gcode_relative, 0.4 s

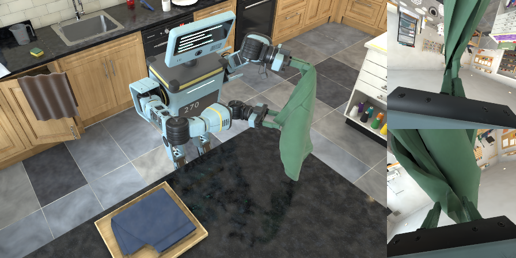R 542 96 1300, 92 38 10, -40 90 16, 52. L 592 126 1585, 79 58 -20, -59 81 1, 3. Base. Camera 1164 -764 2229, -60 40 -69, 59 81 -4

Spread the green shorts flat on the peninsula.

T1 G91 G1 X0.4 Y0.2 Z-0.2 A0.0 B0.0 C0.0 S19.1
T2 G91 G1 X0.0 Y0.0 Z0.0 A0.0 B0.0 C0.0 S0.3
